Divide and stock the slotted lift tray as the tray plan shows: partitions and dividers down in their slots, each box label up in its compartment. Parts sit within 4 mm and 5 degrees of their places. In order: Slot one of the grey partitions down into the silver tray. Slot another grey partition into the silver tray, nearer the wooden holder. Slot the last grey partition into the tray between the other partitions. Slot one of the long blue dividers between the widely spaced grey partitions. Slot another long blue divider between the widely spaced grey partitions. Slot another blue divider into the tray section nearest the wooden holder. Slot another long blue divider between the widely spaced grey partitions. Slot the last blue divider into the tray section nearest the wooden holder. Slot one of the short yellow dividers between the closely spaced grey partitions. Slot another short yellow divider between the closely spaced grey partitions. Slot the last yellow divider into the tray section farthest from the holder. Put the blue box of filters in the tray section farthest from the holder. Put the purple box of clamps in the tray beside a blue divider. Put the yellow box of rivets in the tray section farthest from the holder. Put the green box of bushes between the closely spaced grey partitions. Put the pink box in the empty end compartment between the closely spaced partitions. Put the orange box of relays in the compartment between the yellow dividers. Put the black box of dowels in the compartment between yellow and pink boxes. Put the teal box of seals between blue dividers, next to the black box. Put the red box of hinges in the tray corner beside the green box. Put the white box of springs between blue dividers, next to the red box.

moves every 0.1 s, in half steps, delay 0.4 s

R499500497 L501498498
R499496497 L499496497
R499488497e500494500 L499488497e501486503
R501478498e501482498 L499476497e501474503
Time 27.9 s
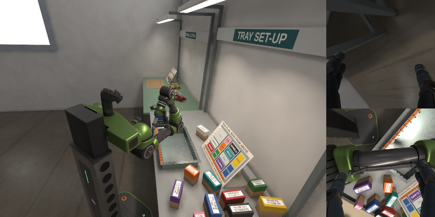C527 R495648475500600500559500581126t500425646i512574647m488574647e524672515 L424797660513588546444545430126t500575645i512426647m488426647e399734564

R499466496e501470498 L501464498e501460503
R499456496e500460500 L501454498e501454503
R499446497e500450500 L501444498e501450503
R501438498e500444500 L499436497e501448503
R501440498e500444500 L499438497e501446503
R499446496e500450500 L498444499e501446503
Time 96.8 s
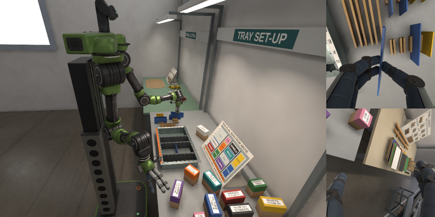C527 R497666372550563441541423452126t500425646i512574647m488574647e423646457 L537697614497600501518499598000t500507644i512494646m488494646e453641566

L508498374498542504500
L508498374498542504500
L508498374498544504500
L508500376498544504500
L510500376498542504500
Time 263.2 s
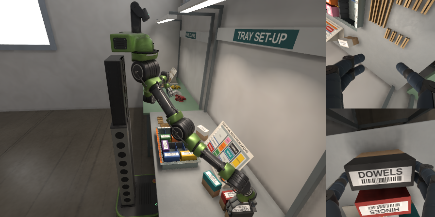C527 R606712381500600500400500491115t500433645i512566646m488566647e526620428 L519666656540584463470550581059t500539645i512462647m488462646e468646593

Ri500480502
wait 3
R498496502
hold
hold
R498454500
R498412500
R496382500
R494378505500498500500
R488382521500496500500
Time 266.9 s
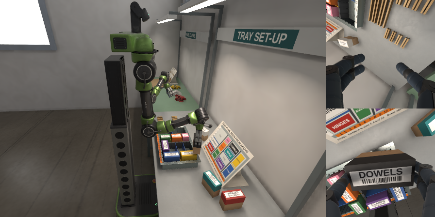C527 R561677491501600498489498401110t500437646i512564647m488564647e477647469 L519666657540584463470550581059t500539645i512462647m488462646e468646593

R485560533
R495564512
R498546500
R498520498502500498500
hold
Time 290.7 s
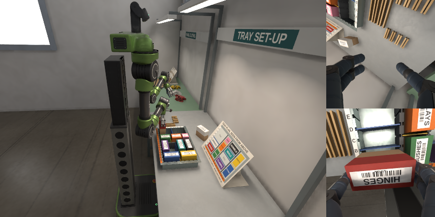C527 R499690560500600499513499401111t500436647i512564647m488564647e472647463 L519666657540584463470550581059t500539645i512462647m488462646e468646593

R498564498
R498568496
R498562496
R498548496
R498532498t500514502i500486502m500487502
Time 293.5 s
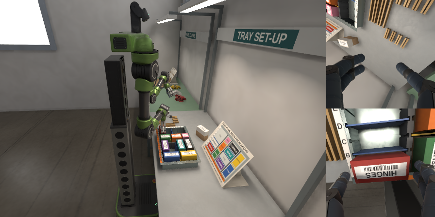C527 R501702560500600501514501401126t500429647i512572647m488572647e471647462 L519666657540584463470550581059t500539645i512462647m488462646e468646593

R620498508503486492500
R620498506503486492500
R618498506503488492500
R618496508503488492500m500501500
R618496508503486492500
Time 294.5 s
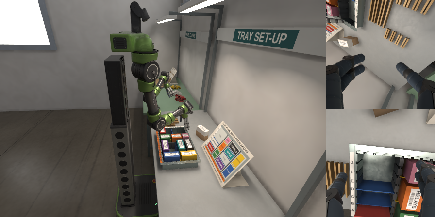C527 R554699564509600504534501406126t500426646i512573647m488573647e492644486 L519666657540584463470550581059t500539645i512462647m488462646e468646593

R616498507502488494500
R606506507502488494500
R592514505502490494500
R556512503
R524504500
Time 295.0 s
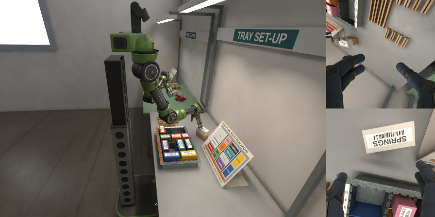C527 R582698567513599507544500410126t500426646i512573647m488573647e512635497 L519666657540584463470550581059t500539645i512462647m488462646e467646593

hold
R498496496500500498500
hold
R498502498
R496518498
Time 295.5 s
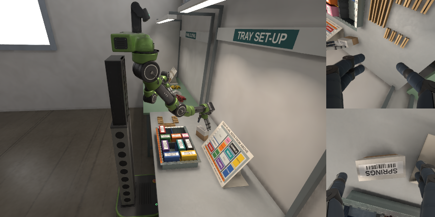C527 R595701568515598509548500412126t500426646i512573647m488573647e524627501 L519666657540584463470550581059t500539645i512462647m488462646e467646593

R496536498500498500500
R496546498
R496546498t500503500i500496500m500496500
R496536496t500504500i500495500
R498522496m500496500
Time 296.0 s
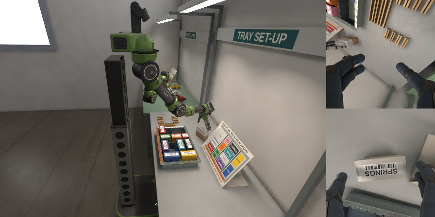C527 R594704568515598508548500412126t500426646i512573647m488573647e524626502 L519666657540584463470550581059t500539645i512462647m488462646e467646593

Rt500503499i500496499m500496499
Rt500504499i500496499
Rt500504500i500496500m500496500
Rt500499500i500494500m500495500
Ri500499500m500495500
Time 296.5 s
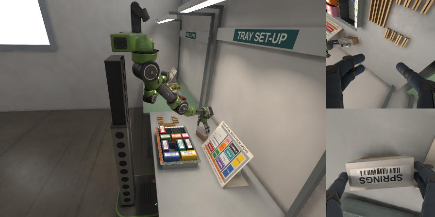C527 R594712568515598508549500413120t500430646i512567647m488567647e527623504 L519666657540584463470550581059t500539645i512462647m488462646e467646593

Rt500506502i500496501m500498501
Rt500518503i500492502m500494502
Rt500525503i500485502m500487502
Rt500524503i500482503m500483503
Rt500521503i500480503m500481503
hold
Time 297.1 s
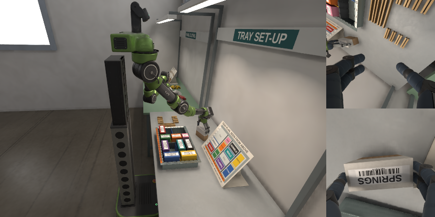C527 R595712568515598509549500413115t500432646i512564646m488564647e527623504 L519666657540584463470550581059t500539645i512462647m488462646e467646593

hold
R496496498t500520502
hold
R498496498500500500500
R498496498
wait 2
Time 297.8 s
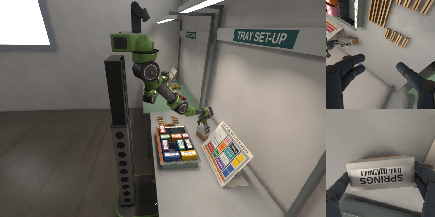C527 R594712568516598508549500413110t500437646i512564647m488564647e527623504 L519666657540584463470550581059t500539645i512462647m488462646e467646593

R494458498
R490418497
R474396496
R454398494500502500500
R426416492500508500500
R404436490500516500500
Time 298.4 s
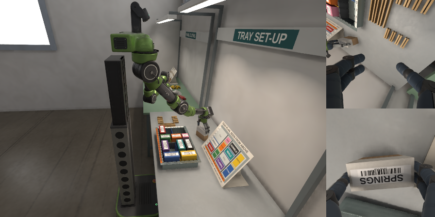C527 R594708568516598508549500413110t500437646i512564647m488564647e524626502 L519666657540584463470550581059t500539645i512462647m488462646e467646593

R387464489500518500500
R378480490500518500500
R376492490500518502500
R376496490500518502500
R376498490500516500500
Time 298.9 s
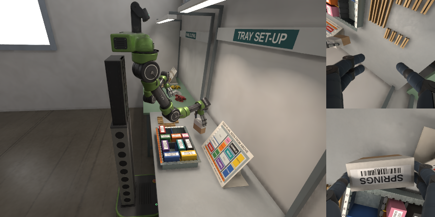C527 R580689567517598507543499410110t500437646i512564647m488564647e507638494 L519666657540584463470550581059t500539645i512462647m488462646e467646593

R378498490500516500500
R377498488500516500500
R377498488500516500500
R377498488500516500500
R380498490500516500500
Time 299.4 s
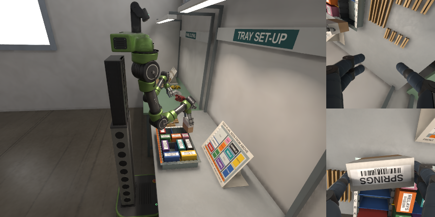C527 R552687565517598505530499405110t500437646i512564647m488564647e486646482 L519666657540584463470550581059t500539645i512462647m488462646e468646593

R388506491500514502500
R404514490500512502500
R438512493500508500500
R472506496
hold
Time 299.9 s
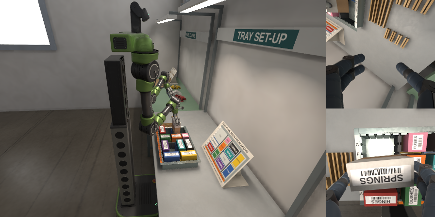C527 R524688563518598502517499402110t500436646i512564647m488564647e474647469 L519666657540584463470550581059t500539645i512462647m488462646e468646593

hold
hold
hold
hold
R496502496
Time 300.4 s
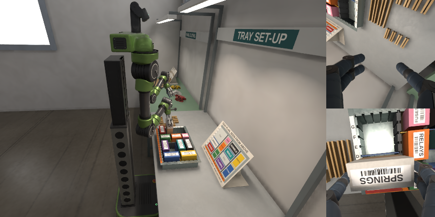C527 R514690562518598501513499401110t500436646i512564647m488564647e472647465 L519666657540584463470550581059t500539645i512462647m488462646e468646593

R496510496502500502500
R496524496
R496536496
R496552498
R496562498
R498566498
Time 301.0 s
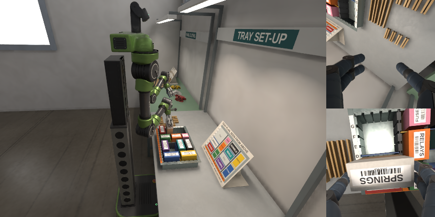C527 R514691562517598501513499401110t500436646i512564647m488564647e472647465 L519666657540584463470550581059t500539645i512462647m488462646e468646593

R498562496
R498548496
R498532496t500515502i500485502m500487502
R498516498t500505501i500495501m500496501
Rt500499500i500501500m500501500
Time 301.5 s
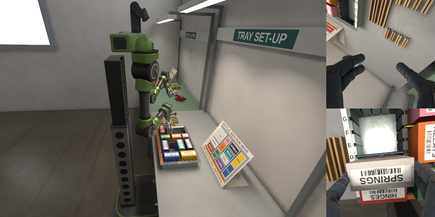C527 R514705562517599501513499401110t500436646i512564647m488564647e472647464 L519666657540584463470550581059t500539645i512462647m488462646e468646593

Rt500498500i500502500m500502500
Rt500498500i500503500m500503500
Rt500497500i500504500m500504500
Rt500495500m500504500
Rm500502500
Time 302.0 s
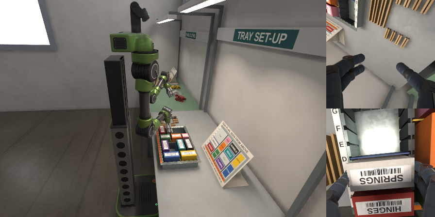C527 R514711562517599501513499401115t500434645i512566646m488566647e472647465 L519666657540584463470550581059t500539645i512462647m488462646e468646593

Rt500498500
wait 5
R498500498
hold
hold
hold
R498460498
R492426497500498498500
R463416491504490498500
R429432486506480498500
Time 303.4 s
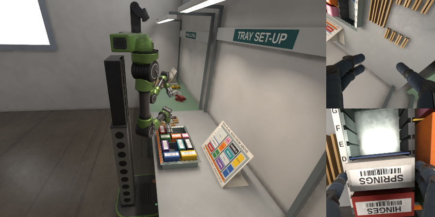C527 R514711562517599502513499401125t500428645i512570646m488571647e472647465 L519666657540584463470550581059t500539645i512462647m488462646e468646593

R399448480510470499500
R386460477512464499500
R380466476512464499500
R377468478512464499500
R379466480514462501500
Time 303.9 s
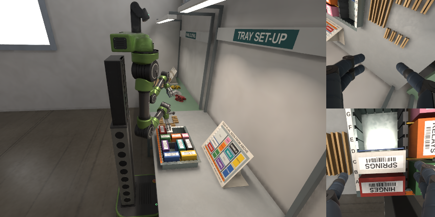C527 R506697561518598506521502402125t500428645i512570646m488571647e470647457 L519666657540584463470550581059t500539645i512462647m488462646e468646593

R379468480514462501500
R379468478514462501500
R385470479512464499500
R421478486508476501500
R460490493
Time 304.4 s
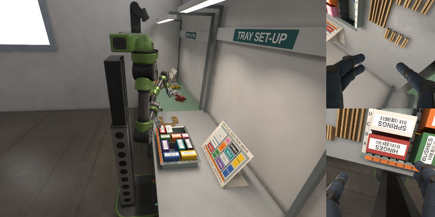C527 R479689556515597520548511413125t500428645i512570646m488571647e473644443 L519666657540584463470550581059t500539645i512462647m488462646e468646593

hold
hold
hold
R498500498
hold
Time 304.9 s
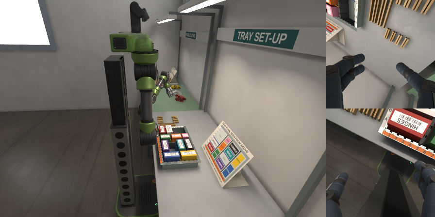C527 R461684553511595529564516425125t500428645i512570646m488571647e479642439 L519666657540584463470550581059t500539645i512462647m488462646e468646593

hold
hold
hold
hold
hold
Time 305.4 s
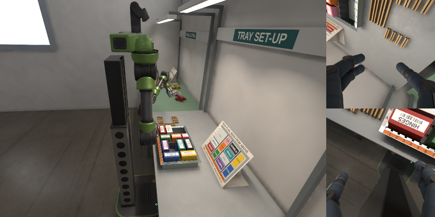C527 R461684553511595529564516425125t500428645i512570646m488571647e479642439 L519666657540584463470550581059t500539645i512462647m488462646e468646593

hold
hold
hold
hold
hold
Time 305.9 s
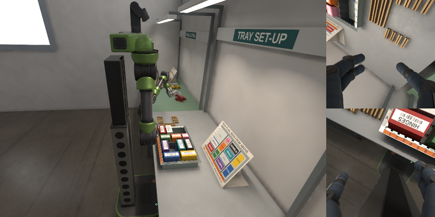C527 R460684553511595529564516425125t500428645i512570646m488571647e479642439 L519666657540584463470550581059t500539645i512462647m488462646e468646593

done
